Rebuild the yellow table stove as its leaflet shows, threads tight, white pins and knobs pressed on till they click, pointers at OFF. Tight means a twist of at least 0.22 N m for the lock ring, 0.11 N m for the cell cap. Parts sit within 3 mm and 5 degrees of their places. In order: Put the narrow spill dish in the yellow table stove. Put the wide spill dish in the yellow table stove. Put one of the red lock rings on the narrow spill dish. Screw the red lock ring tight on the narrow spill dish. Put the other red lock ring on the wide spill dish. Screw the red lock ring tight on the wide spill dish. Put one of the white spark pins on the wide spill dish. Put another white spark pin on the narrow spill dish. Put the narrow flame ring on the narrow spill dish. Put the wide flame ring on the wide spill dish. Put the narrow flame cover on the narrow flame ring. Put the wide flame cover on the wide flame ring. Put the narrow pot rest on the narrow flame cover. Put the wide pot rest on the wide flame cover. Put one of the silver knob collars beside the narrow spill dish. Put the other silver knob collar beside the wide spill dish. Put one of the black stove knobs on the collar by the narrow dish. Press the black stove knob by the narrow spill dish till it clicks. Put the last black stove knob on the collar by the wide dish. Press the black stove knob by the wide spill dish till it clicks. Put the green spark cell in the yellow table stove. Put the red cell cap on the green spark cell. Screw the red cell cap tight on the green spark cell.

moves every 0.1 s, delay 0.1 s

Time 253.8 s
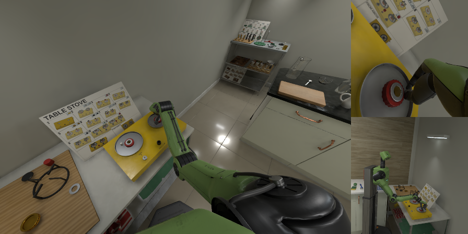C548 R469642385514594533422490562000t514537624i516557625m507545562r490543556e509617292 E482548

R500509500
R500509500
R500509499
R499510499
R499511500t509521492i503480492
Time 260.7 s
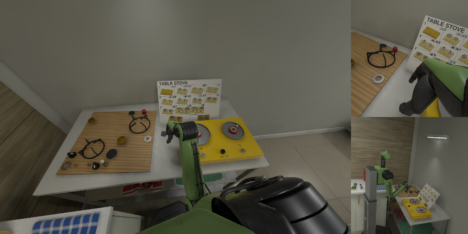C548 R487632336469595496489500599035t515512624i515582626m506543574r490540566e521633258 E482548

B500500591
B500500592
B500500591
B500500591
B500500591
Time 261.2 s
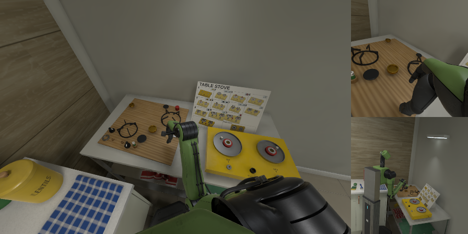C548 R488632336469595496489500599035t515512624i515582626m506543574r490540566e519633259 E482548

B500500590
B500500588
B500500586
B500500583
B500500581
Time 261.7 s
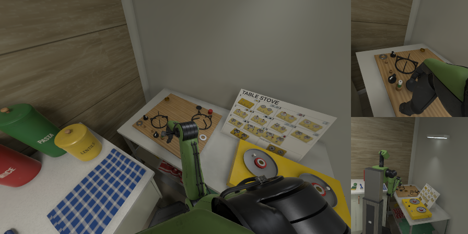C548 R488632336469595496489500599035t515512624i515582626m506543574r490540566e519633259 E482548

B500500579
B500500575
B500500572
B500500568
B500500564
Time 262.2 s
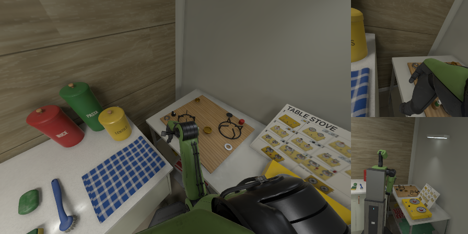C548 R488632336469595496489500599035t515512624i515582626m506543574r490540566e520633259 E482548

B500500560
B500500555
B500500551
B500500546
B500500541
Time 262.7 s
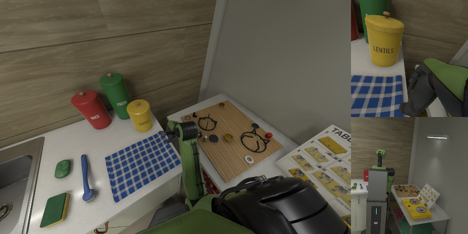C548 R488632336469595496489500599035t515512624i515582626m506543574r490540566e521633258 E482548

B500500536
B500500530
R501500500 B500500525
B500500519
B500500514
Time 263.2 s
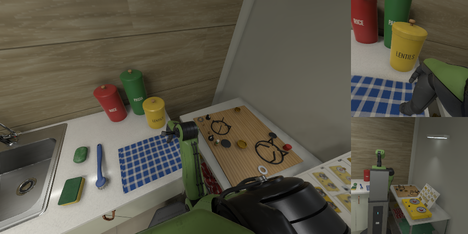C548 R488632336469595496489500599035t515512624i515582626m506543574r490540566e521633259 E482548

R501499500500500500500 B500500508
hold
R500500500
hold
hold
hold
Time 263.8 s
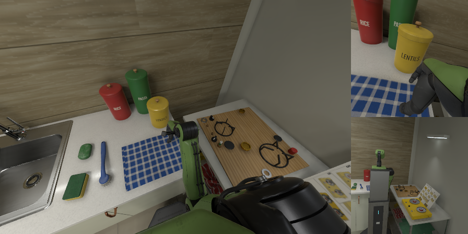C548 R488632336469595497489500599035t515512624i515582626m506543574r490540566e521633259 E482548

R510498505500505500500
R521496510500510500500
R531495515500515500500
R536494518500517500500
R539493519500519500500
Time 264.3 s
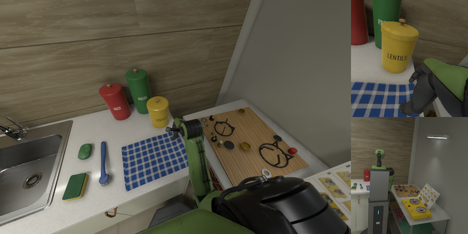C548 R495631339469595500502500600035t515512624i515582626m506543574r490540566e528633262 E482548

R540493519500519500500
R540494519500519500500
R540493520500519500500
R540493520500520500500
R540493520500520499500
